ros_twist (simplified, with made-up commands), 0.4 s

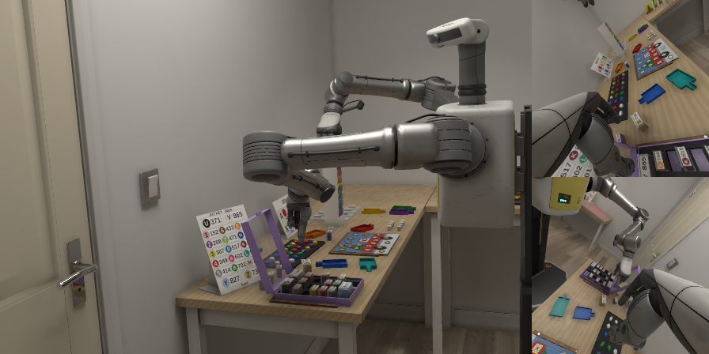R 523 -392 346, 1 1 -100, 8 100 1, 24, tips 14 23 134, 16 79 136, 7 47 80, -11 43 71. L 545 -104 142, 7 5 -100, -40 91 2, 45, tips 12 -9 134, 16 -93 136, 7 -47 80, -11 -44 71. Base. Camera -41 1554 609, 38 -91 -16, -93 -37 -6

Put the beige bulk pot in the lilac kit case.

right_twist: {linear: {x: 0.000, y: -0.001, z: 0.000}, angular: {x: 0.00, y: 0.00, z: 0.00}}
right_gripper: {position: 0.025}
right_thumb: {thumb_x: 0.000, thumb_y: 0.000, thumb_z: 0.000}
right_index: {index_x: 0.000, index_y: 0.000, index_z: 0.000}
right_middle: {middle_x: 0.000, middle_y: 0.000, middle_z: 0.000}
right_ring: {ring_x: 0.000, ring_y: 0.000, ring_z: 0.000}
left_twist: {linear: {x: 0.027, y: -0.171, z: -0.126}, angular: {x: -0.09, y: 0.14, z: 0.13}}
left_gripper: {position: 0.045}
left_thumb: {thumb_x: 0.000, thumb_y: 0.000, thumb_z: 0.000}
left_index: {index_x: 0.000, index_y: 0.000, index_z: 0.000}
left_middle: {middle_x: 0.000, middle_y: 0.000, middle_z: 0.000}
left_ring: {ring_x: 0.000, ring_y: 0.000, ring_z: 0.000}
cmd_vel: {linear: {x: 0.000, y: 0.000}, angular: {z: 0.000}}
